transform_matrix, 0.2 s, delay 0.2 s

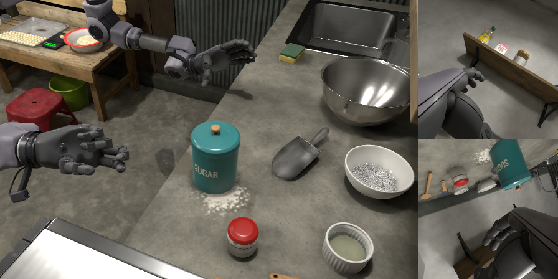R 495 -365 242, 86 -33 39, 46 83 -32, 37, tips 15 21 124, 23 73 126, 5 73 125, -11 40 66, -27 38 60. L 524 129 161, 71 -70 5, -57 -62 -54, 96, tips 15 33 110, 28 -126 110, 5 -127 111, -18 -126 108, -44 -120 88. Base. Camera 801 -659 650, -29 69 -67, 92 39 0
right matrix: 0.216 0.460 0.861 0.495 -0.453 0.829 -0.329 -0.365 -0.865 -0.319 0.388 0.242; gripper: 0.037; thumb: 0.015 0.021 0.124; index: 0.023 0.073 0.126; middle: 0.005 0.073 0.125; ring: -0.011 0.040 0.066; little: -0.027 0.038 0.060
left matrix: -0.405 -0.574 0.712 0.524 -0.353 -0.620 -0.701 0.129 0.843 -0.536 0.048 0.161; gripper: 0.096; thumb: 0.015 0.033 0.110; index: 0.028 -0.126 0.110; middle: 0.005 -0.127 0.111; ring: -0.018 -0.126 0.108; little: -0.044 -0.120 0.088
base: 0.000 0.000 0.000

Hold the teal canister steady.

right matrix: 0.081 0.429 0.900 0.499 -0.213 0.889 -0.404 -0.356 -0.974 -0.159 0.163 0.238; ring: -0.011 0.041 0.066; little: -0.027 0.037 0.060
left thumb: 0.015 0.033 0.109; index: 0.028 -0.125 0.110; ring: -0.019 -0.127 0.108
